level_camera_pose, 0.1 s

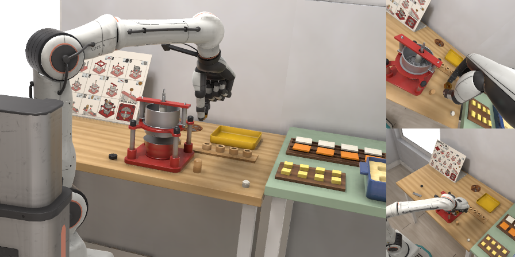R 64 398 1440, 0 100 -1, 29 1 96, 11, tips 22 43 176, 22 86 178, 10 64 89, -14 60 80, -31 60 72. Base. Camera 596, 2 30 95, 100 -8 0
R516599610500600499529501596011t500500500i500500500m500500500r500500500l500500500 B500500500

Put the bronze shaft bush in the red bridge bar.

R508591617499600500525501597000t501515496i502486496r499500501l501500500
